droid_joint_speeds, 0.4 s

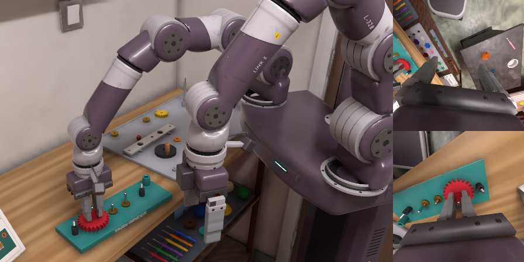R joints -8 56 20 67 0 37 81, 542 -121 53, 0 0 -100, 96 29 0, 18. L joints -4 8 22 114 0 36 4, 378 169 233, 0 0 -100, 0 100 0, 94. Torso joints 737. Base. Camera 623 717 743, -33 -81 -48, -93 36 5

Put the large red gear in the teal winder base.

[0.00, -0.01, 0.00, 0.01, 0.00, 0.01, 0.00, 0.70, 0.00, 0.00, 0.00, 0.00, 0.00, 0.00, 0.00, 0.00, 0.000, 0.000, 0.000, 0.000]
